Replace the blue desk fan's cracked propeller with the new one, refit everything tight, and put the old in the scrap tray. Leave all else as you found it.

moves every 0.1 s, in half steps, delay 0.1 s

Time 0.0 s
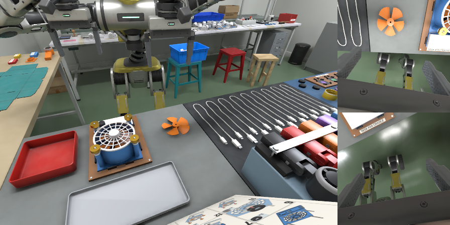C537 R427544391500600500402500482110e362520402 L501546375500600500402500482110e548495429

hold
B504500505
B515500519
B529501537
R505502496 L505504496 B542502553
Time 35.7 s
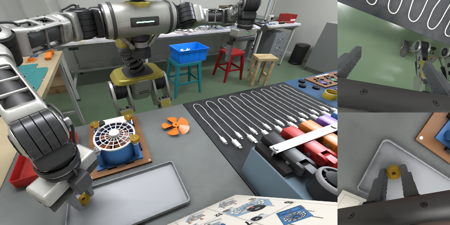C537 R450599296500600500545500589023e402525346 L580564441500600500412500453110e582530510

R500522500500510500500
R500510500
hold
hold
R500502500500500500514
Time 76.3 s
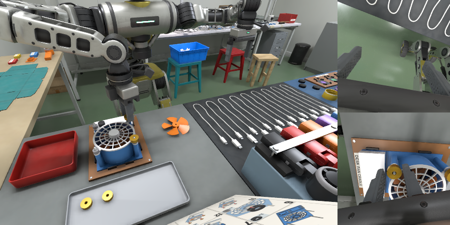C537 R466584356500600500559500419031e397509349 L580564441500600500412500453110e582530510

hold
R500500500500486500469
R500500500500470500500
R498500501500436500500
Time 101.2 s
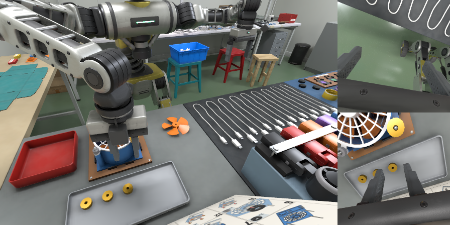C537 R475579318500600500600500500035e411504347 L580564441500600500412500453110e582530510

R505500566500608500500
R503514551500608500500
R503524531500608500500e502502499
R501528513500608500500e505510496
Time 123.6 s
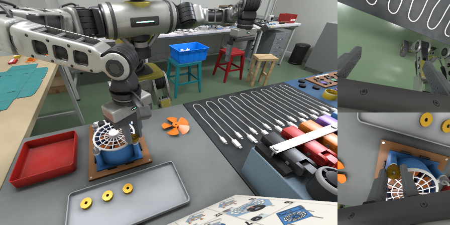C537 R476583332500600500432500427028e406514346 L580564441500600500412500453110e582530510

R500500500500596500500e503490501
R500500500500614500500
R501498502500618500500
R500500500500616500500
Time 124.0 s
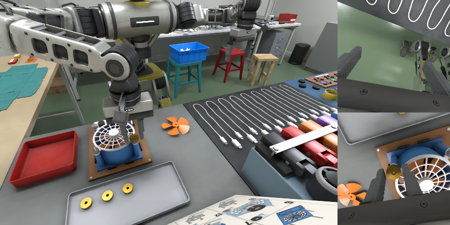C537 R476583332500600500402500480030e407513346 L580564441500600500412500453110e582530510

R500500500500616500500e503490501
R500500500500616500500
R500498500500616500500
R500500500500618500500
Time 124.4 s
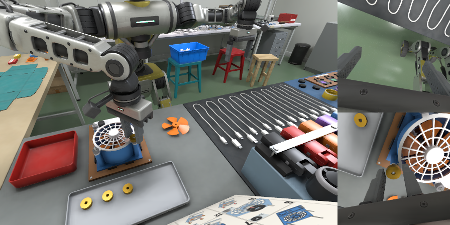C537 R476583332500600500421500562030e407511346 L580564441500600500412500453110e582530510

R500500500498618501500e501490502
R500500500498616501500
R500500500500616500500
R500500500500616500500e503492501
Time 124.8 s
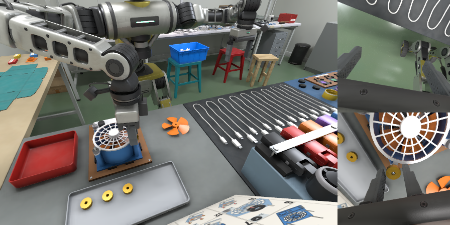C537 R476583332500600500495500600030e407510346 L580565441500600500412500453110e582530510

R500500500500618500500
R501500502500618500500
R500500500500616500500e505486502
R500500500498616501500
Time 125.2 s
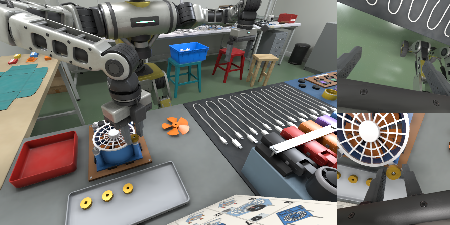C537 R476583332500600500573500568030e408509347 L580564441500600500412500453110e582530510

R500500500498616501500
R500500500500616500500
R500500500500618500500
R500500500500618500500e508484503
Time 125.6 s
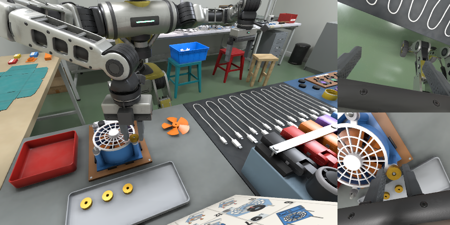C537 R476583332500600500599500490030e408506347 L580564441500600500412500453110e582530511

R500500500500616500500
R500498500500616500500
R500500500501608502500
R500500500500568500500
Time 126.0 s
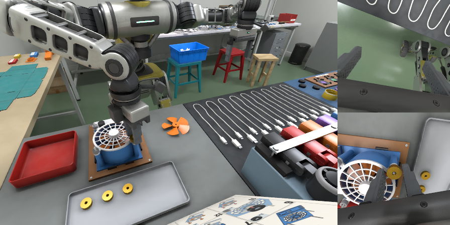C537 R476583332500600500557500418030e410504347 L580564441500600500412500453110e582530511

R500500500500526500500
hold
hold
R500500500500488500469
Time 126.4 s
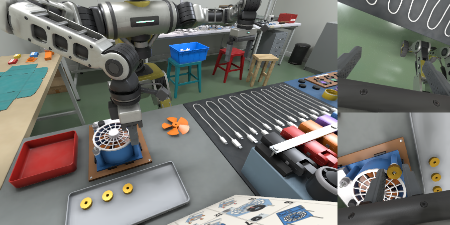C537 R476583332500600500529500404030e410503348 L580564441500600500412500453110e582530511

R500500500500470500500
R498500501500436500500
R498500501500402500500e497506499
R501500502500386500500
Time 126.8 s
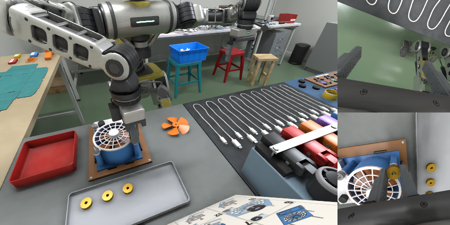C537 R476583332500600500551500414022e410504347 L580564441500600500412500453110e582530511

R501500502500384500500
R498500501502384499500
R498500501502382499500
R498500501500382500500e497506499
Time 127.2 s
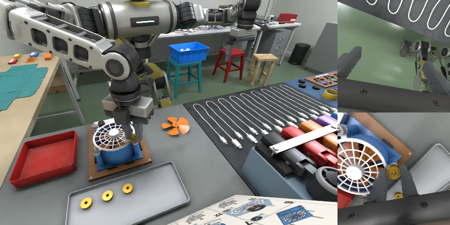C537 R476583332500600500598500481022e409506347 L580564441500600500412500453110e582530510

R501500502500384500500
R501500502500384500500
R498500501502384499500
R498500501503382501500e497506499
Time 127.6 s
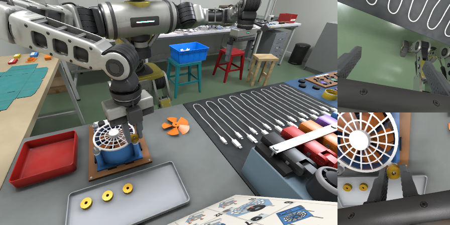C537 R476583332500600499578500562022e408508347 L580564441500600500412500453110e582530510

R498500501500382500500
R501500502500384500500
R501500502500384500500
R501500502502382499500e502504499
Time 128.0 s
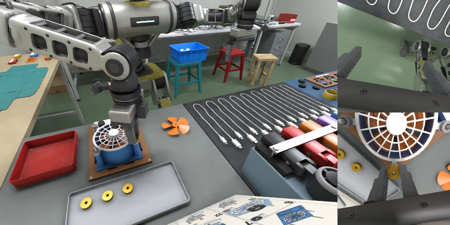C537 R476583332500600499504501600022e407510346 L580564441500600500412500453110e582530510

R498500501503382501500
R498500501500384500500
R498500501500384500500
R499500503503384501500
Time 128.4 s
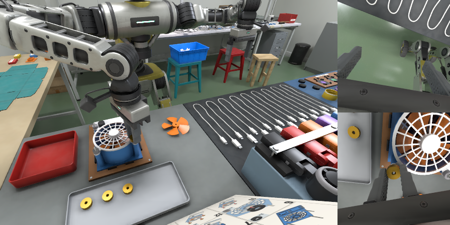C537 R476583332500600499427501568022e407511346 L580564441500600500412500453110e582530510

R499500503503382501500e502502499
R499500503500382500500
R498500501500384500500
R500500500503384501500
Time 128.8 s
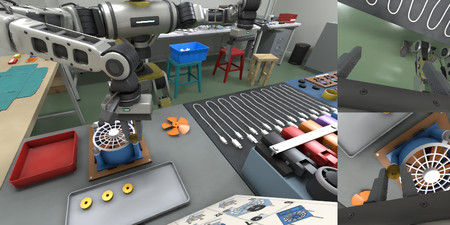C537 R476583332500600499401500488022e406513346 L580564441500600500412500453110e582530510

R500500500503392501500
R501494502500430500500e498496501
R498490501
hold
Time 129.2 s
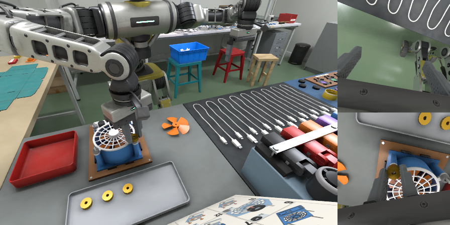C537 R476583332500600500433500426022e406514346 L580564441500600500412500453110e582530510

R500496500
hold
hold
R502476495500514500500
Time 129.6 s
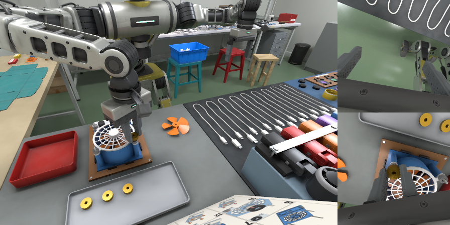C537 R476582332500600500434500425022e406513346 L580564441500600500412500453110e582530511

R508456483500530500500
R522462451500536500500
R534490421500536500500
R540532414500536500500
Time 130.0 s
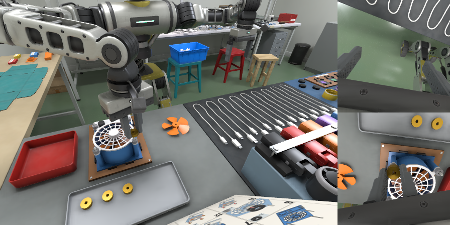C537 R478575327500600500422500437022e409511346 L580564441500600500412500453110e582530511

R535568423498536501500
R522596446498536501500
R511606471497536499500e538546496
R503590488497528499500
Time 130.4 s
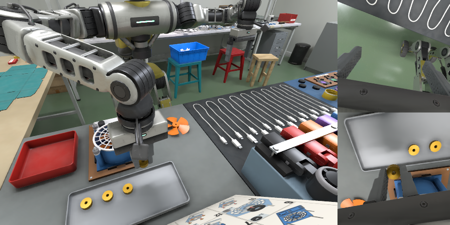C537 R485587311499600501408500460022e422519344 L580564441500600500412500453110e582530511

R501562497497520499500
R502538499
R500524500500502500500
hold
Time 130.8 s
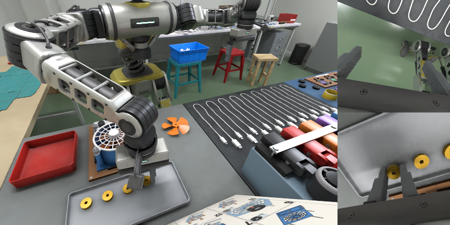C537 R485602310500600500403500475022e425525344 L580564441500600500412500453110e582531510

hold
R500500500
hold
R500500500500500500514
hold
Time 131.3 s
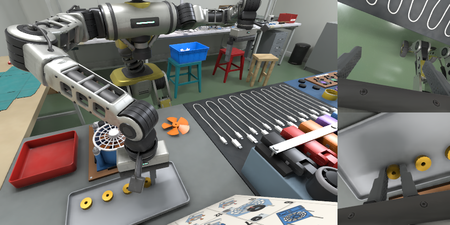C537 R485603310500600500403500475024e426526344 L580564441500600500412500453110e582531510

hold
hold
R500496500
R500472500
R498444501
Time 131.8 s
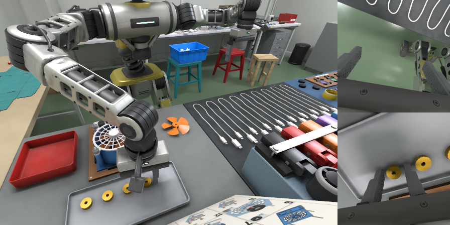C537 R485602310500600500403500475036e425524344 L580564441500600500412500453110e582531510

R485414505
R466400513
R438408524
R414432532
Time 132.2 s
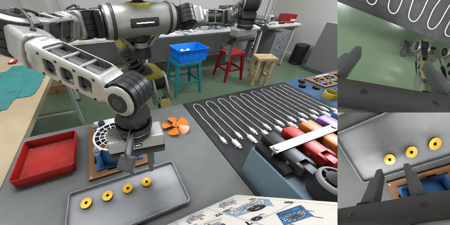C537 R482586311500600499403500475036e419517344 L580564441500600500412500453110e582531510

R395460539
R391484540
R405508537e407502531
R426528527
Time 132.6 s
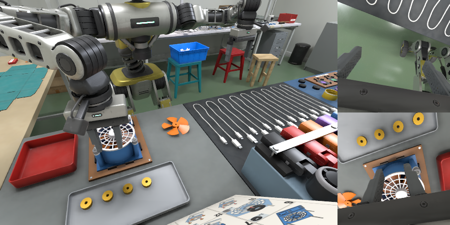C537 R459576320500600499403500475036e392513351 L580564441500600500412500453110e582530510

R459546516
R485552507
R498534501
hold
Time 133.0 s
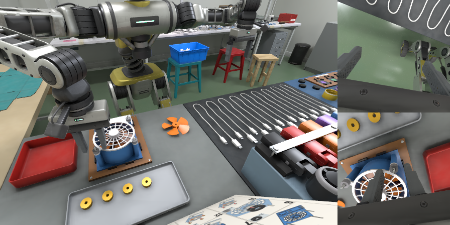C537 R451584323500600500403500475036e387515352 L580565441500600500412500453110e582530511

hold
hold
R502500499500500500464
hold
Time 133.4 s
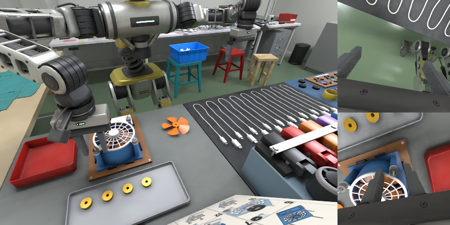C537 R451586323500600500403500475031e387516352 L580564441500600500412500453110e582530511

hold
hold
R500486500
R500460500500502500500
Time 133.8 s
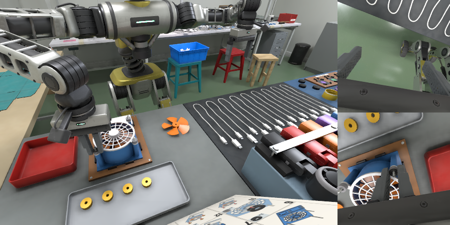C537 R452585323500600500403500475015e387516352 L580564441500600500412500453110e582530511

R502442486
R509442461
R519460430
R524490403500502500500e567492474
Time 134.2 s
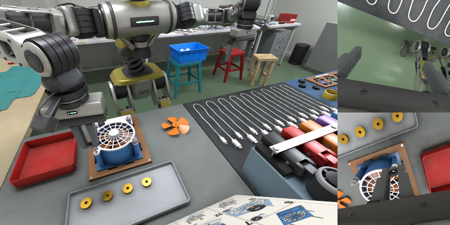C537 R453574317500600500403500476015e389513352 L580564441500600500412500453110e582530510

R526526396
R523558404
R517586426
R510604454498502501500
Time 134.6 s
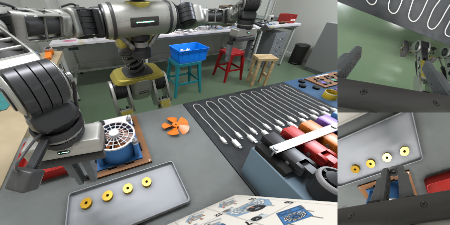C537 R458581296500600501403500477015e404515346 L580564441500600500412500453110e582530510

R505598476
R500576491
R499550498
R498530501
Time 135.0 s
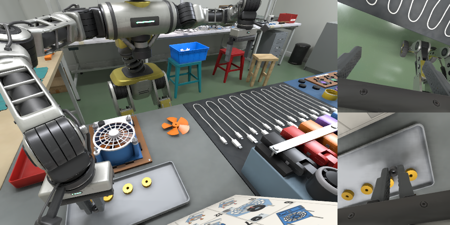C537 R459600292499600500403500478015e413525344 L580564441500600500412500453110e582530510

R500516500
R500506500
hold
hold
R500500500500502500521
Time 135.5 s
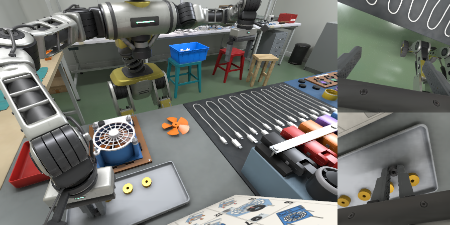C537 R459602292500600500403500477015e413527344 L580564441500600500412500453110e582530510

hold
hold
hold
R500484500
